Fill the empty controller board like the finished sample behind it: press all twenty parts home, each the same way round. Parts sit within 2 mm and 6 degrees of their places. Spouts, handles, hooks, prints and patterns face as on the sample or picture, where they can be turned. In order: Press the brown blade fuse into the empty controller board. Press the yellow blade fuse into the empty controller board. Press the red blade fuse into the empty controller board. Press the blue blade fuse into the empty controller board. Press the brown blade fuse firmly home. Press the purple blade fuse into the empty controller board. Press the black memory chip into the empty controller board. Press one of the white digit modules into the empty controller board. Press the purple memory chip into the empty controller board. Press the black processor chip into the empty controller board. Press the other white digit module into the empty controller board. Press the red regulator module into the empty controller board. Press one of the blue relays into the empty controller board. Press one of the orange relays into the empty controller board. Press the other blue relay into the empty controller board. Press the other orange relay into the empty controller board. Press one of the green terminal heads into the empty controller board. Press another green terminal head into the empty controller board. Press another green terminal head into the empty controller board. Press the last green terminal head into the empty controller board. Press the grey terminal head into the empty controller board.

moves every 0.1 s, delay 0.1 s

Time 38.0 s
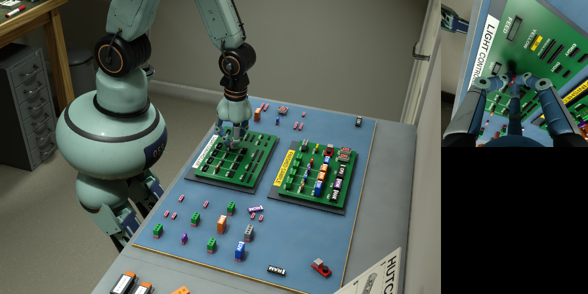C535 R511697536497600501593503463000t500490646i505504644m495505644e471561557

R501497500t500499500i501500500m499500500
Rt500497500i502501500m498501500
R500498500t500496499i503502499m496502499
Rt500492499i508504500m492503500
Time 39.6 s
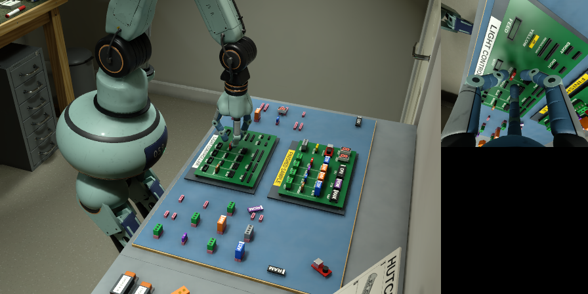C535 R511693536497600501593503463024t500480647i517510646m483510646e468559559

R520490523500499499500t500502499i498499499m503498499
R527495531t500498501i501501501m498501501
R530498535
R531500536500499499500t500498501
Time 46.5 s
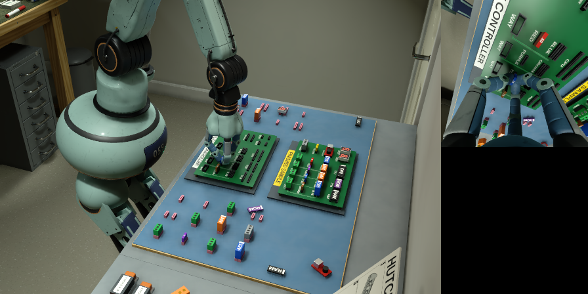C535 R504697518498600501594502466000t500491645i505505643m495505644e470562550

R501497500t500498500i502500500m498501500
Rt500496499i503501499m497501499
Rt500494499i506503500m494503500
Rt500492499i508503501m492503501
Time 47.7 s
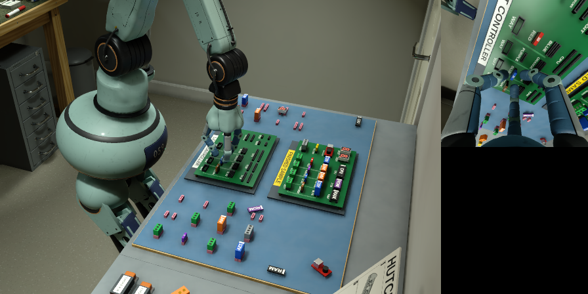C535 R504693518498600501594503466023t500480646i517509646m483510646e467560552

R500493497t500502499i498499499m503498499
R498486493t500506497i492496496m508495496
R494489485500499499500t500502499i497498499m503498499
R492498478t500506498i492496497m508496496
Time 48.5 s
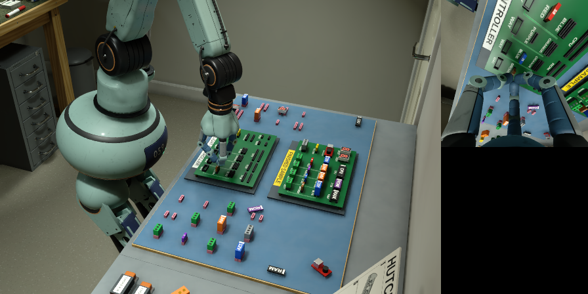C535 R501692509499600500594501467008t500486644i510505643m490505643e466560550

hold
hold
R500504500
R499507500i500500501
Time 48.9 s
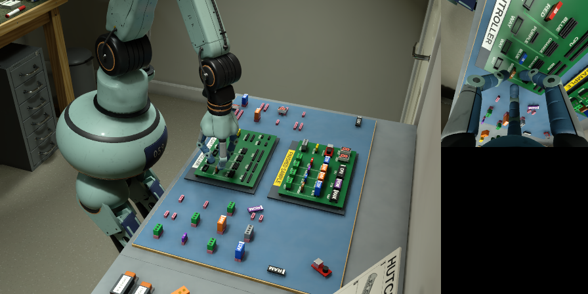C535 R501692509500600500594500467022t500481647i516509646m484509646e466560550

R499508500
R500506500t500505500i497498500m503498500
R500505501i496497500
Rt500505500i495497500m503498501
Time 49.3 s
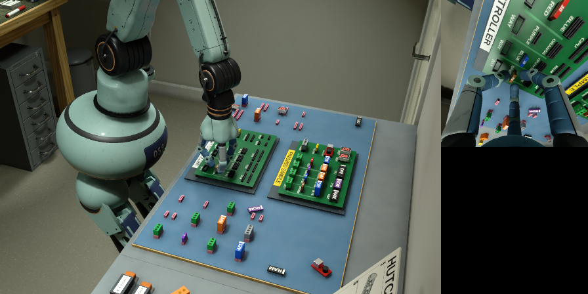C535 R501695509500600500594500467019t500483647i515509647m485509646e468561548

R500502500t500505500i496498500m504498500
Rt500505500i495498500m504498500
Rt500505500i495497500m505498500
Rt500499500i499500500m504498500
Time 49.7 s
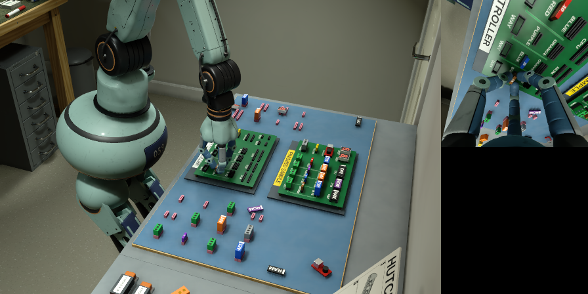C535 R501696509500600500594500467009t500488647i511507647m488507647e468562548

Rt500503498i497497497m503498498
Rt500507496i493495495m505496496
R500500500
R500499500
R500498500i497495498m502496498
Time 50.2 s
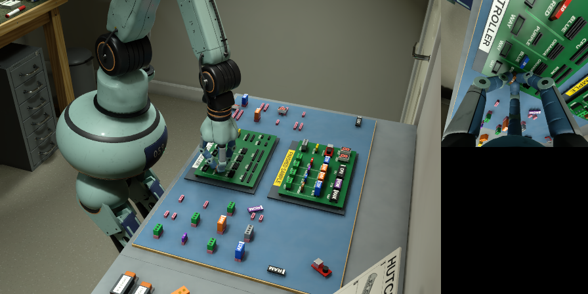C535 R501696509500600500594500467005t500488647i508506646m492506645e468562548

hold
R500498500
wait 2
R500498500t500509496i497493497m502495498
Rt500513494i492490494m507492495
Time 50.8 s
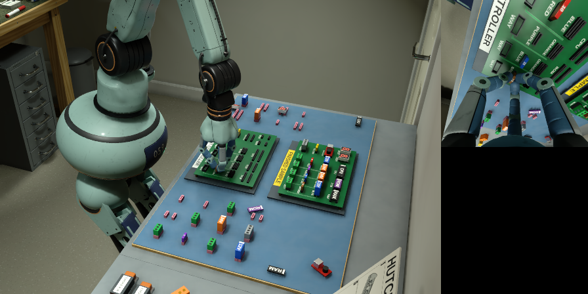C535 R501696509500600500594500467005t500488647i507506646m492506645e468562548

R500497500t500514493i491489493m509491494
Rt500515492
R500496500m507491494
hold
hold
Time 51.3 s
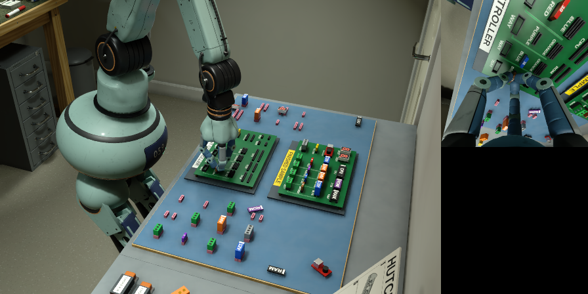C535 R501695509500600500594500467002t500488647i506505645m493504645e468562548

hold
R500499500t500508496i496495497m503495497
R500501500t500501500i500500501m500500501
R500502500t500498500i502501500m498501500
R500504500t500502499i498498501m497501502
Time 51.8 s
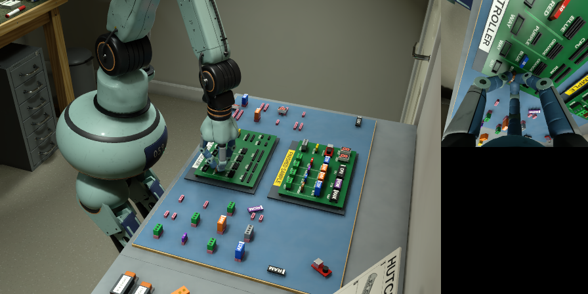C535 R501696509500600500594500467004t500487648i507505646m493505645e468562548

hold
hold
Rt500506498i496496497m504497498
Rt500515493i486490489m515491490
Rt500522487i477484480m524485481
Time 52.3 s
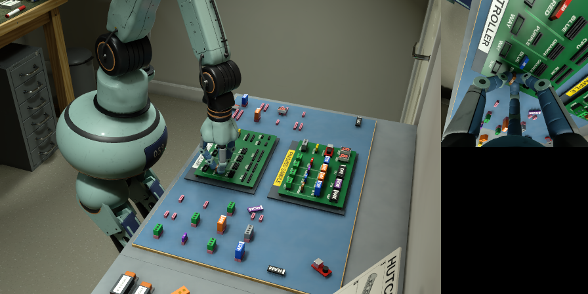C535 R501696509500600500594500467005t500488647i506505647m490506647e469562547

Rt500524484i474483477m525485479
R500500500t500524485m524485481
Rm525485480
hold
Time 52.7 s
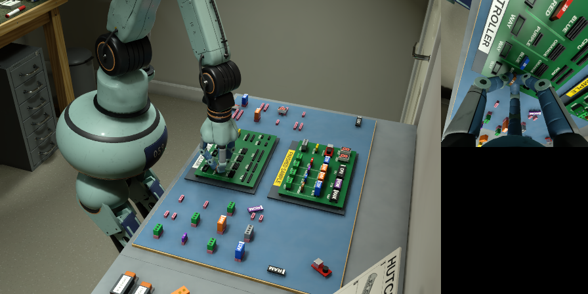C535 R501697509500600500594500467001t500490646i504505646m494505645e469562547

hold
R500499500
R500498500
R500497500
R500496500
R500495500
R500495500
hold
R500496500
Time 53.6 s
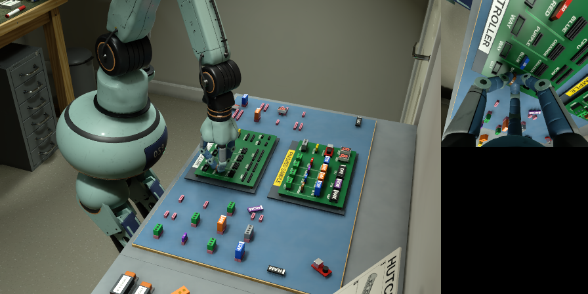C535 R501696509500600500594500467001t500490647i504505646m494505645e468562547

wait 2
R500498500
R500500500
R500501500
R500500500t500518489i480487484m519488485
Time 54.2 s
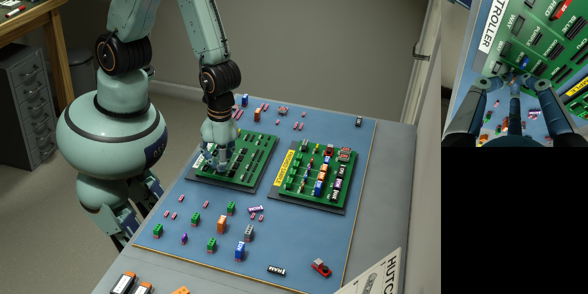C535 R501697509500600500594500467000t500490647i504505646m494505645e469562547

R499500500t500506497i493495496m507496496
Rt500499500i501500500m499501500
Rt500497500i503501500m497501500
R500501501t500495500i504502500m496502500
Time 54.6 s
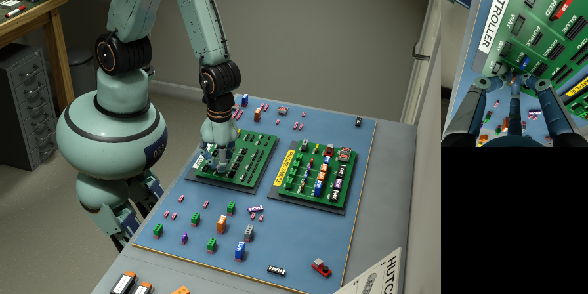C535 R501697509500600500594500467003t500488647i505506646m493506645e469562547

Rt500493500i509504500m494502501
Rt500495500i511503500m494502501
Rt500498500i507502500
Rt500498500i505501501m495502501
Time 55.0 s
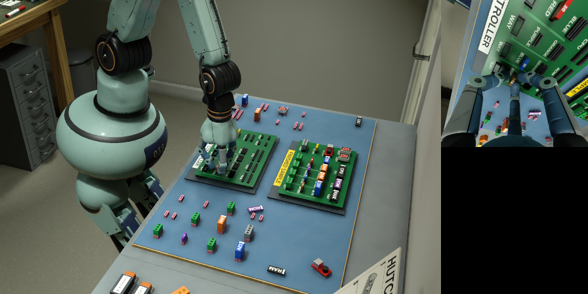C535 R501697509500600500594500467017t500482647i513509646m488508646e469562547

hold
R500499500
R500493500
R500487500
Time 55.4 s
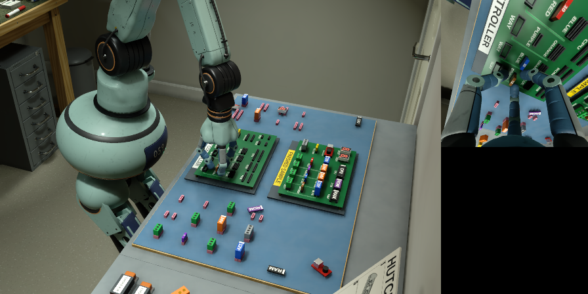C535 R501697509500600500594500467024t500480647i517510647m483510647e469562547

R500490500
hold
hold
hold
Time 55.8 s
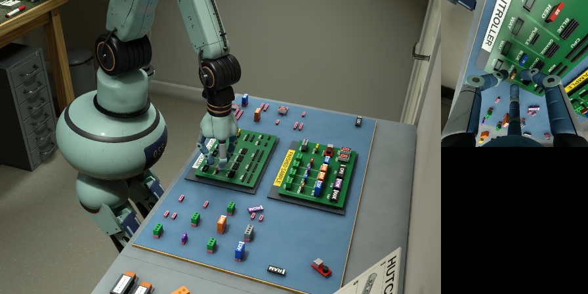C535 R501693509500600500594500467024t500480647i517510647m483510647e467561549

R497492492t500501500i499500500m501500500
R494486482
R490489468
R487496456
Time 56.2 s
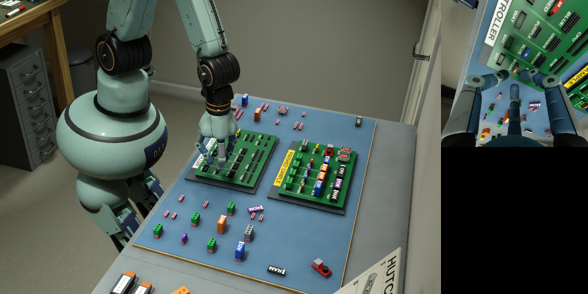C535 R500690506500600500594500467023t500480647i517510647m483510647e465560549

R485500450500501500500
R485500449
R484500448
R484500449
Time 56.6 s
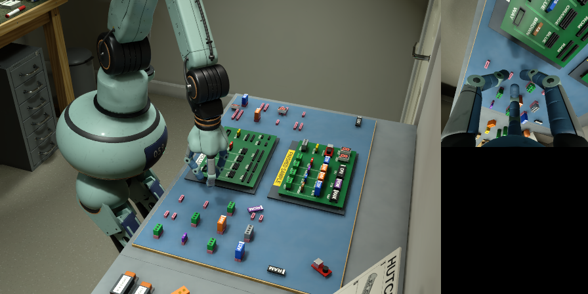C535 R494689485500600501594500466022t500481647i516510647m484510647e465564539

R485500449
R485501449
R485504452
R486507456
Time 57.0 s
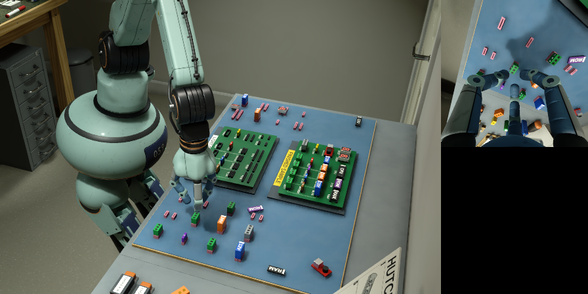C535 R487689463500600501594500466022t500481647i516510647m484510647e464570526

R491513471
R496517488500501500500
R500512497
hold
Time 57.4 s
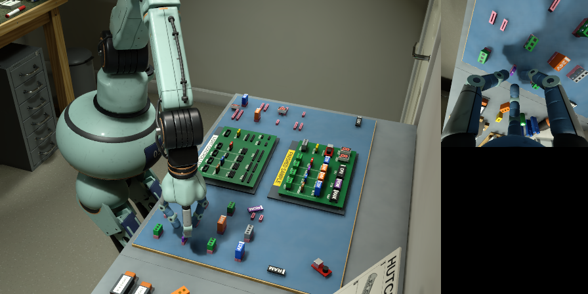C535 R482694450500600501594500465022t500481647i516510647m484510647e464578516

hold
R500500501
R500501500
R500505500
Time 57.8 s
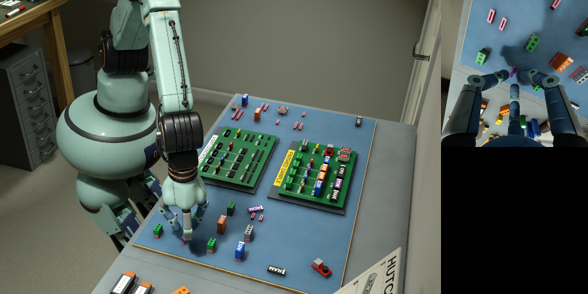C535 R482695450500600501594500465022t500481647i516510647m484510647e464578516

R500509501
R500510501
R500509500t500506500i495497500m505497500
R500506500
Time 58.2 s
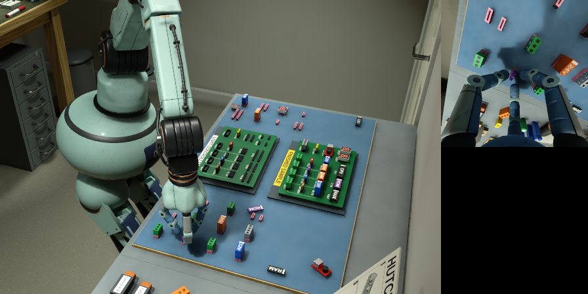C535 R482698450500600501594500465022t500481647i516510647m484510647e464579514

R500504500t500506500i495497500m505497500
Rt500506500i495497500m505497500
Rt500506500i495497500m505497500
Rt500501499i497498499m505496499
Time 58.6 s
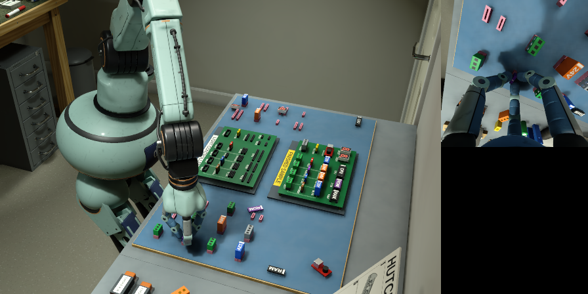C535 R482700450500600501594500465010t500487647i511507647m489507647e465580513

Rt500504498i495497497m504497497
Rt500506496i494495495m505496495
Ri496496497m503497497
R500499500t500507497i497496498m503496498
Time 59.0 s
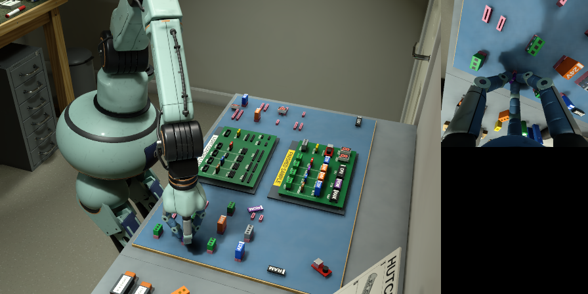C535 R482700450500600501594500465005t500488647i508506646m493506646e465580514

R500495500i496496498m504496498
R500488501
R502477506500500501500
R505470515
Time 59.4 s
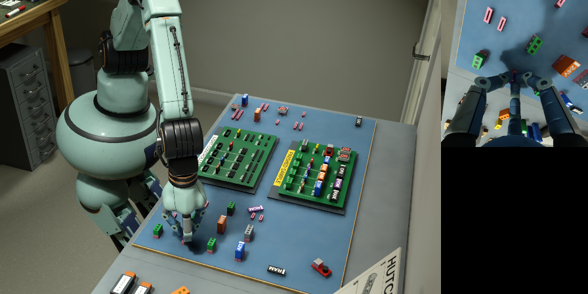C535 R482698450500600501594500465004t500488647i507506646m493506646e464579515

R510474529
R513484540
R515493546
R515498548501499501500
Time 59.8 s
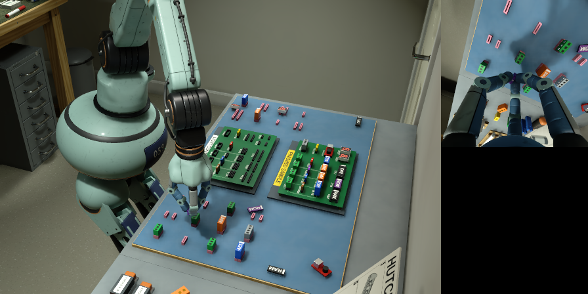C535 R486688462499600500594501465004t500488647i507506646m493506646e464570526

R515500547
R516500548
R516500548
R515500548
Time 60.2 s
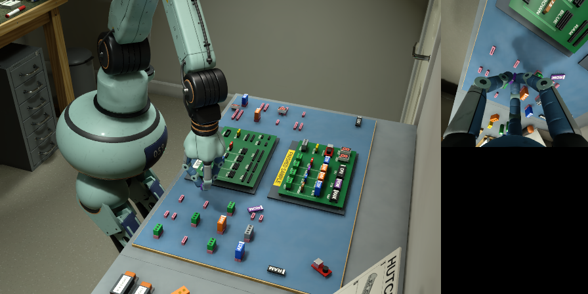C535 R493687482498600500594502466004t500488647i507506646m493506646e465564538

R515500548
R515500548501500501500
R516500548
R516500547501499500500
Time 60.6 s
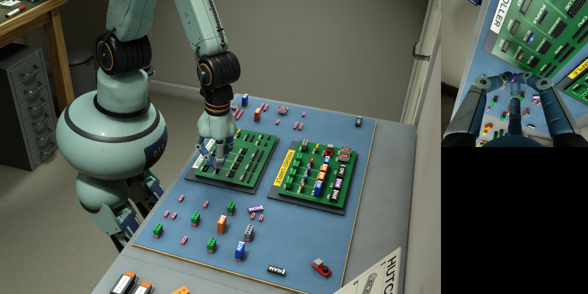C535 R500687503498600500594502466004t500488647i507506646m493506646e465560549

R515503546501499500500
R513508541
R509513527
R504516512501500500500
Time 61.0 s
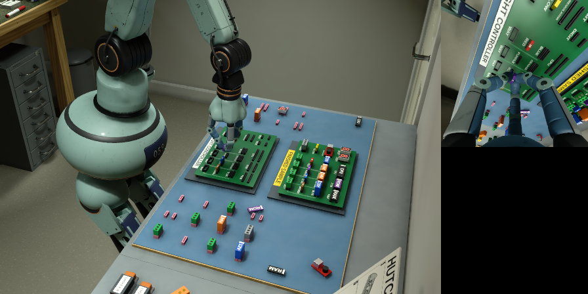C535 R506689523497600501594503467004t500488647i507506646m493506646e465558556

R501511504
hold
hold
hold
